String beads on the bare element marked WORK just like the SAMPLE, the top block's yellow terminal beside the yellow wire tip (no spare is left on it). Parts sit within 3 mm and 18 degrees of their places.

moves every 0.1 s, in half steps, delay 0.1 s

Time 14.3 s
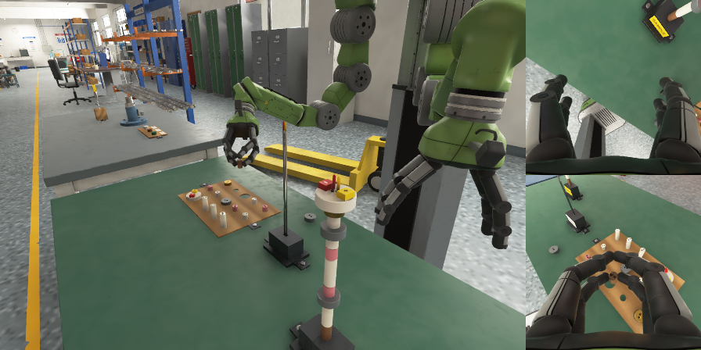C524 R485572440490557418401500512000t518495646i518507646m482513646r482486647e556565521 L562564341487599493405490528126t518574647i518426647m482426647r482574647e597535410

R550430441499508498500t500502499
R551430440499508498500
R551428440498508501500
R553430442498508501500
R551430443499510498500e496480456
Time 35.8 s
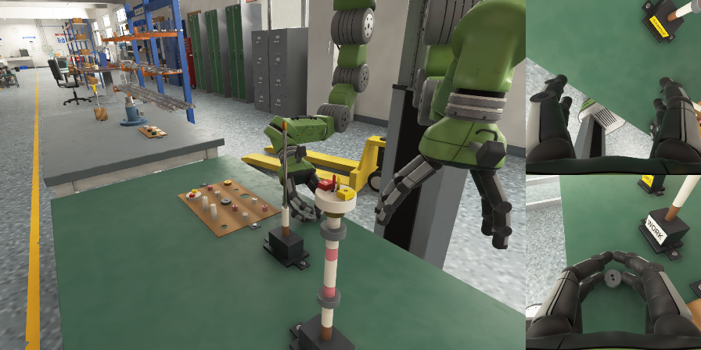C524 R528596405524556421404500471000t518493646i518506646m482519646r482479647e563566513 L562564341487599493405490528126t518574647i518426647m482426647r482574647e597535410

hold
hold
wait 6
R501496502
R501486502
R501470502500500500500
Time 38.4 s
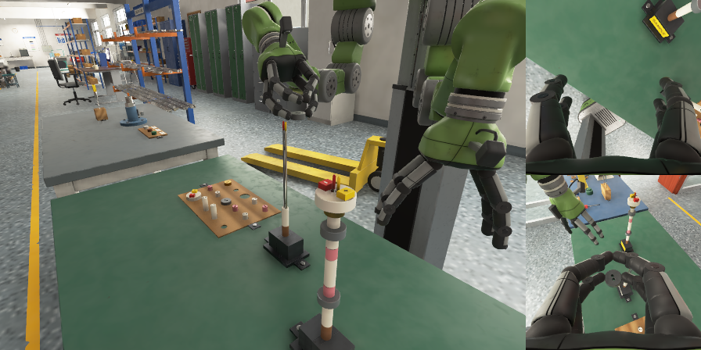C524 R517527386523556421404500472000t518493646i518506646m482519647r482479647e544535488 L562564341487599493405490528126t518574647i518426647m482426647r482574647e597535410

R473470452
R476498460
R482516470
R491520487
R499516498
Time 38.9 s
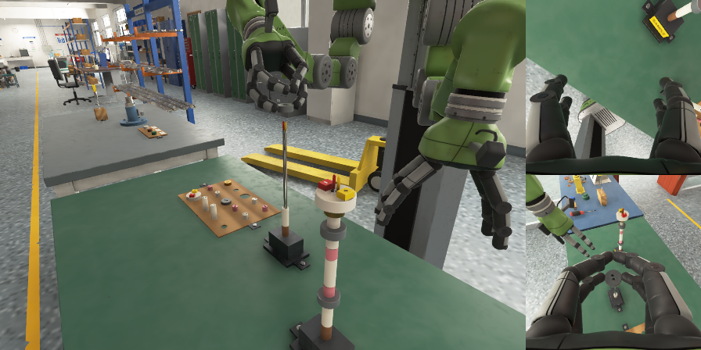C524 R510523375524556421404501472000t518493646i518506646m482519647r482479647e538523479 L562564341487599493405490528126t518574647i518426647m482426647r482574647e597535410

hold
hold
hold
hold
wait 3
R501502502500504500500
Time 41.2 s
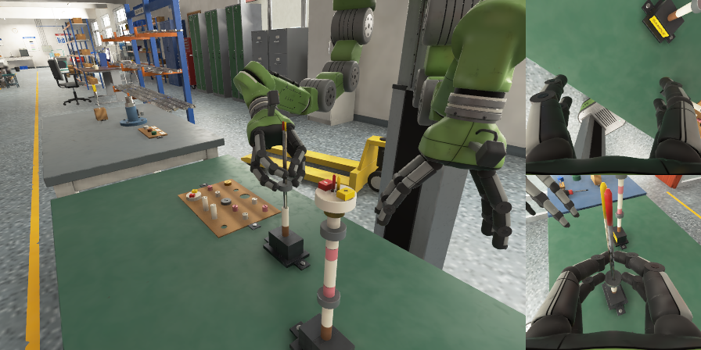C524 R510561375521556420403500475000t518493646i518506646m482519647r482479647e543542485 L562564341487599493405490528126t518574647i518426647m482426647r482574647e597535410

R503532503
R501514502
hold
hold
hold
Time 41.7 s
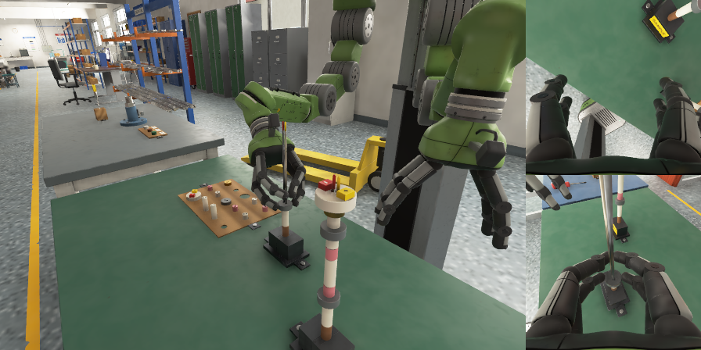C524 R510569375521556420403500475000t518493646i518506646m482519647r482479647e544545486 L562564341487599493405490528126t518574647i518426647m482426647r482574647e597535410

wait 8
Rt500500499i500498499m500496498
Rt500493500i500505500m500500499r500501499
Rt500485501i500515501m500505500r500496500
Rt500482501i500520501m500507500r500494500
hold
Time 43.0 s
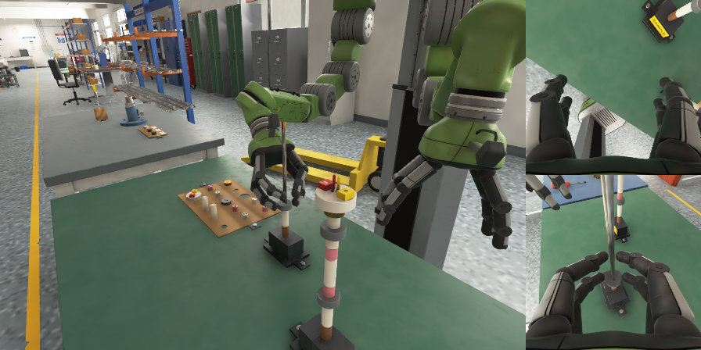C524 R510569375521556420403500475017t518482647i518515646m482522646r482477646e544545486 L562564341487599493405490528126t518574647i518426647m482426647r482574647e597535410

hold
hold
hold
R501498507
R497498518
R495498534
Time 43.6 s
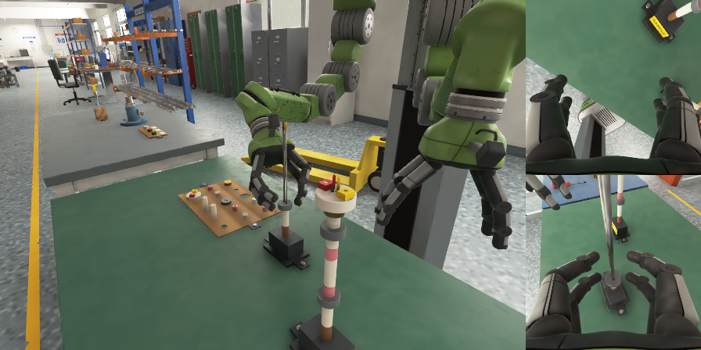C524 R510569375521556420403500475038t518473647i518527647m482527646r482473647e544545486 L562564341487599493405490528126t518574647i518426647m482426647r482574647e597535410

R492500549
R491508566500504500500t500505500i500496500m500496500r500504500
R494518582500514500500i500495500r500505500
R494526589500520500500t500505500i500495500m500496500r500505500
R489528591500522500500t500503500i500496500m500496500r500504500
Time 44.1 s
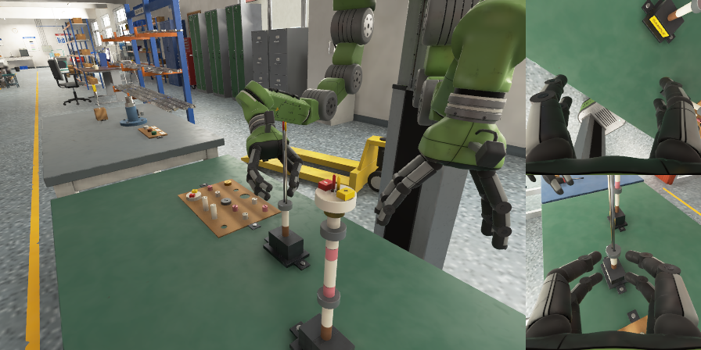C524 R508571390517556419402500480031t518477647i518524647m482524646r482476646e548552497 L562564341487599493405490528126t518574647i518426647m482426647r482574647e597535410

R479530589499524498500t500503499i500496499m500496499r500504499
R474532583499524498500t500501500i500499500m500500501r500501500
R475534572500522500500t500502500i500498500m500498500r500502500
R481536555500518500500t500505499i500493498m500493498r500507498
R490534535500512500500t500499500i500500501m500499500r500500501
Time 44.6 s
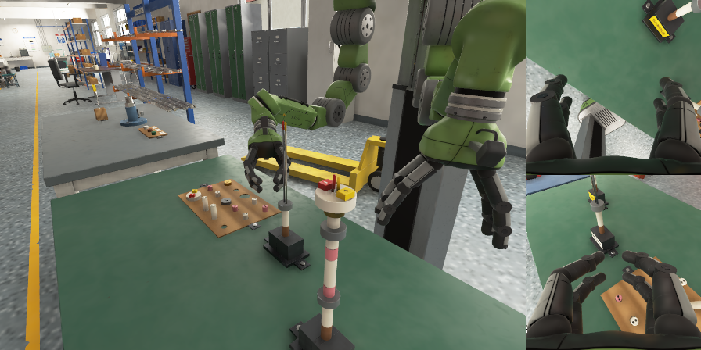C524 R502580412499556417400500501024t518481646i518520646m482521647r482480646e559561514 L562564341487599493405490528126t518574647i518426647m482426647r482574647e597535410

R496526517i500502501r500498501
R500514506
R501506502
R501502502
hold
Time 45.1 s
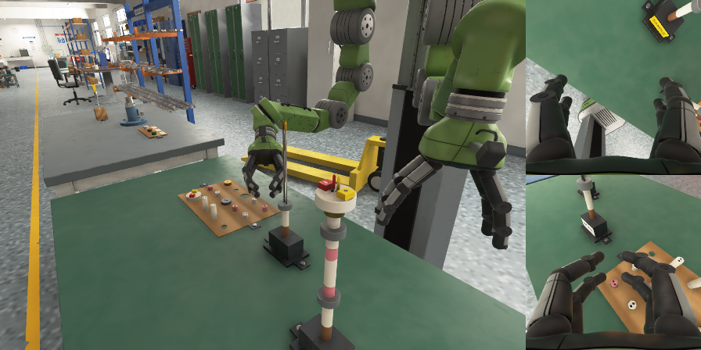C524 R500586417495556417400500507024t518480646i518520647m482520646r482480647e562564517 L562564341487599493405490528126t518574647i518426647m482426647r482574647e597535410

hold
R500506503
R500516503
R501526502
R501530502
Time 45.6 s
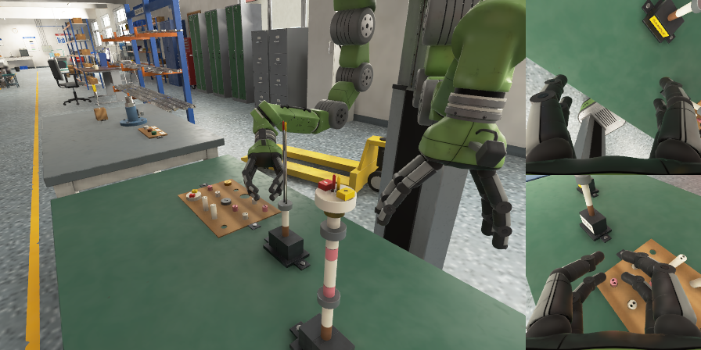C524 R500589417495556417400500506024t518480646i518520647m482520646r482480647e562564518 L562564341487599493405490528126t518574647i518426647m482426647r482574647e597535410

R501526502
R500520503
R500512503
R503508503
R503504503
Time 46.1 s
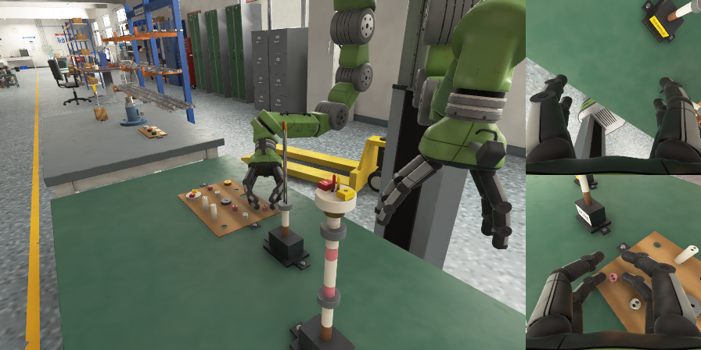C524 R500594417495556417400500507024t518480646i518520647m482520646r482480647e562565518 L562564341487599493405490528126t518574647i518426647m482426647r482574647e597535410

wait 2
Rt500502500i500497500m500498500r500503500
Rt500504500i500495500m500495500r500505500
Rt500504500i500495500r500505500
Rt500504500i500494500m500495500r500505500
Rt500504500i500494500m500495500r500505500
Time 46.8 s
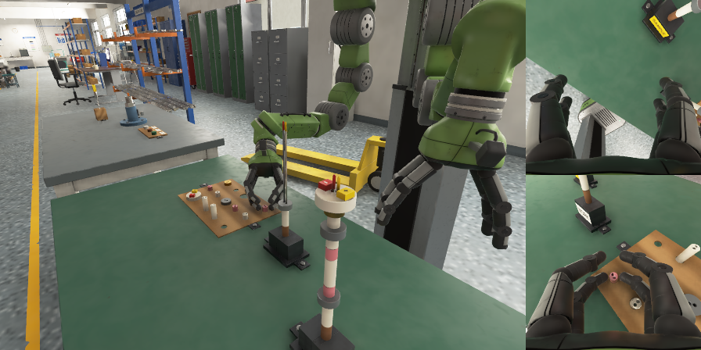C524 R500595417495556417400500507017t518483646i518516647m482516646r482484647e562565518 L562564341487599493405490528126t518574647i518426647m482426647r482574647e597535410

Rt500504500i500494500m500495500r500506500
Rt500504501i500494500m500500499r500501500
Rt500504500i500494499m500500499
Rt500505500i500495500r500500499
Rt500506500i500497500
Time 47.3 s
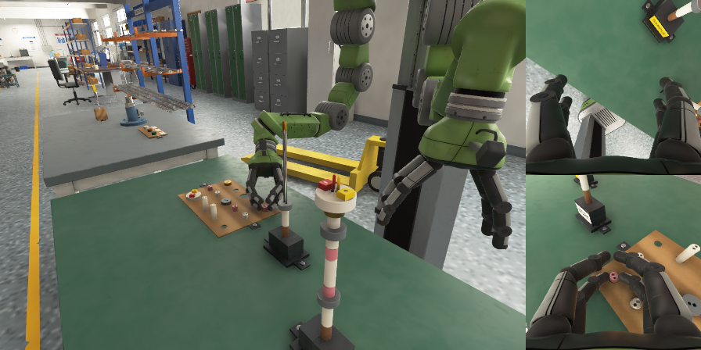C524 R500595417495556417400500507002t518490647i518507647m482515647r482486648e562565518 L562564341487599493405490528126t518574647i518426647m482426647r482574647e597535410

Rt500503500i500499500r500503499
Rt500503498i500494497m500494498r500508497
R501496502i500494497m500495499
R501484502t500502498m500495498
R501470502
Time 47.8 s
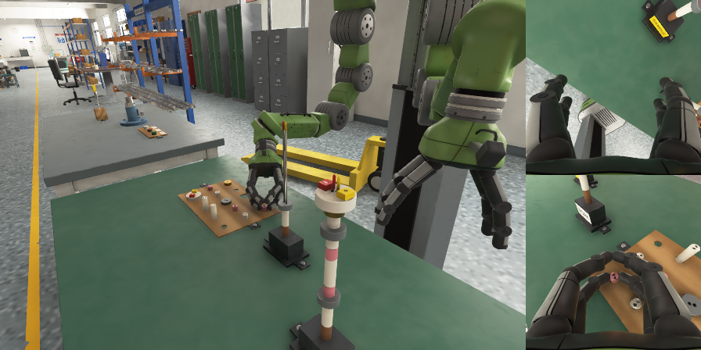C524 R500595417495556417400500507000t518493647i518505647m482515646r482488646e562565518 L562564341487599493405490528126t518574647i518426647m482426647r482574647e597535410

R502448499
R502426496500498500500
R504412486500494500500
R508404475500494500500
R510402465500494500500
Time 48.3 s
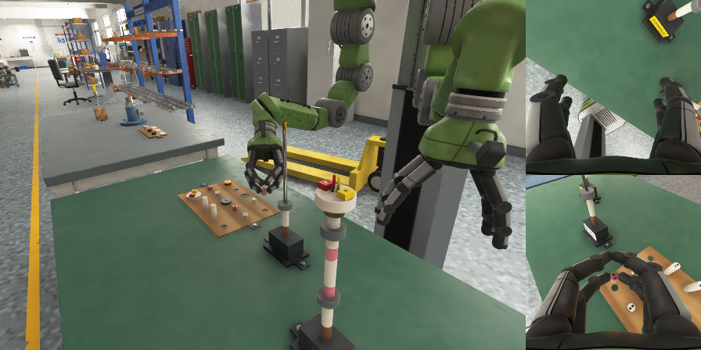C524 R500582416495556417400500506000t518492646i518505646m482515646r482488646e560562516 L562564341487599493405490528126t518574647i518426647m482426647r482574647e597535410

R512404458500494500500
R512402456500494500500
R513404457500494500500
R512404458498492501500
R512404458500492500500
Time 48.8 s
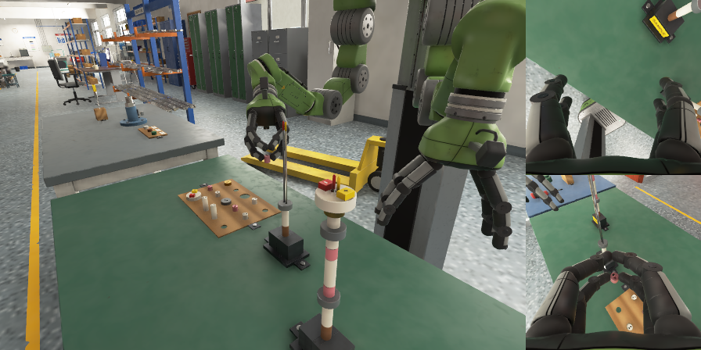C524 R503553403500556417400500500000t518492646i518505646m482515646r482488646e552551505 L562564341487599493405490528126t518574647i518426647m482426647r482574647e597535410

R512404458500494500500
R513404457500494500500t500502499i500496498
R514410451499494498500
R515416447497496500500
R516440442498496501500
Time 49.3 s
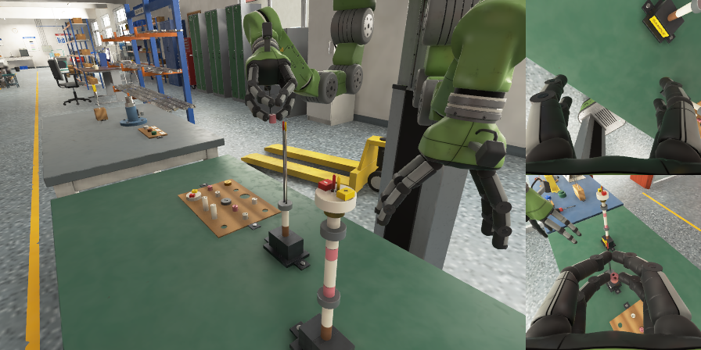C524 R506528390506556417400501493000t518492646i518505646m482515646r482488646e545535492 L562564341487599493405490528126t518574647i518426647m482426647r482574647e597535410

R517464440498496501500
R515494450
R510516465500498500500
R506522482e500512487 Le499498498
R502516496
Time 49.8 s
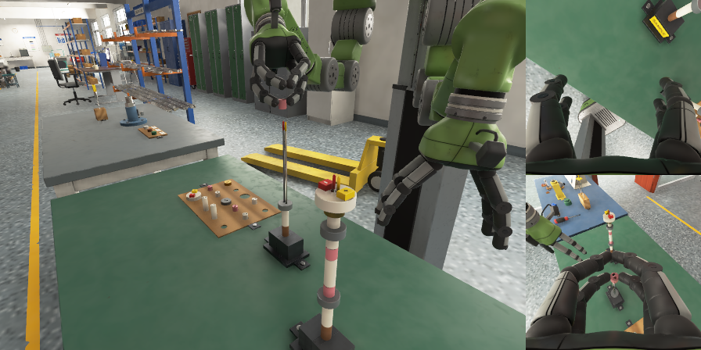C524 R510521376509556418401501490000t518492646i518505646m482515646r482488646e543526482 L562564341487599493405490528126t518574647i518426647m482426647r482574647e597535410

hold
hold
hold
R504504505
R504508505498498501500
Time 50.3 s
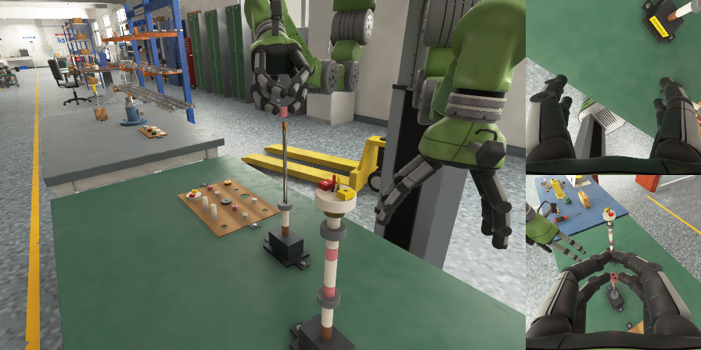C524 R510524375509556418401500490000t518492646i518505646m482515646r482488646e543527481 L562564341487599493405490528126t518574647i518426647m482426647r482574647e597535410

R503508503
R501508504
R501508504
R503510503
R503524503
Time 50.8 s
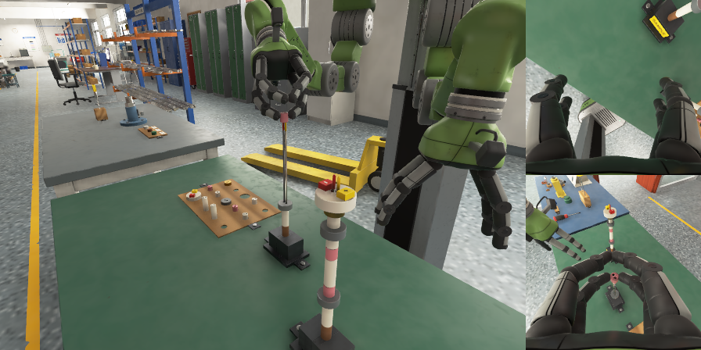C524 R510526375509556417401500489000t518492646i518505646m482515646r482488646e544529482 L562564341487599493405490528126t518574647i518426647m482426647r482574647e597535410

R501540502
R501556502i500497498
R501574504
R501590504
R500596503500500500500t500502499
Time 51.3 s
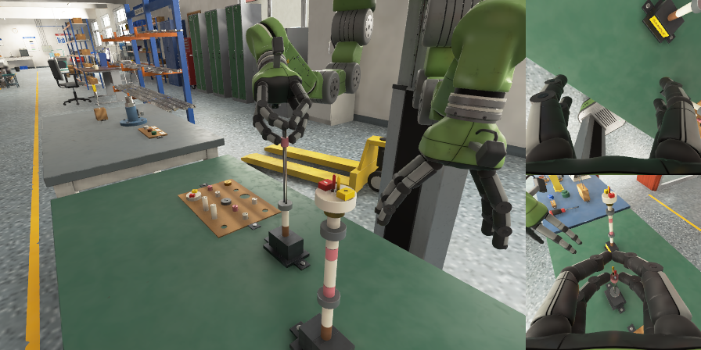C524 R510540375509556418401500489000t518492646i518505646m482515646r482488646e545536484 L562564341487599493405490528126t518574647i518426647m482426647r482574647e597535410

R501592502
R503578503
R503558503
R501540504
R501522504
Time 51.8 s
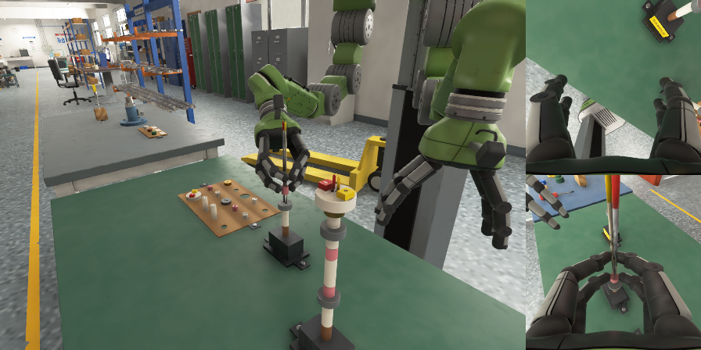C524 R510562375510556418401500488000t518492646i518505646m482515646r482488646e548546488 L562564341487599493405490528126t518574647i518426647m482426647r482574647e597535410

R501510502
R501502502
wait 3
Rr500505498
Rt500498500i500501500m500498499r500502499
Rt500492500i500509501m500502500r500496500
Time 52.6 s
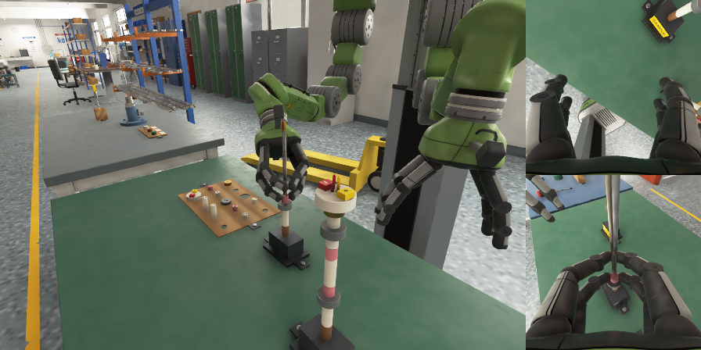C524 R510565375509556418401500489000t518492646i518505646m482515646r482488646e548547489 L562564341487599493405490528126t518574647i518426647m482426647r482574647e597535410

Rt500489500i500515501m500505500r500492500
Rm500505500r500492500
Rr500495500
Ri500503500
hold
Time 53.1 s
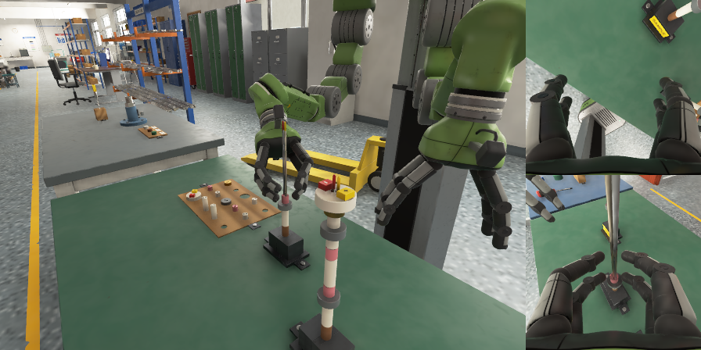C524 R510565375509556418401500489024t518480646i518520647m482520646r482480646e548547489 L562564341487599493405490528126t518574647i518426647m482426647r482574647e597535410

R501498504
R499496514
R498494528
R496492545
R493488556500502500500
R484494556500514500500
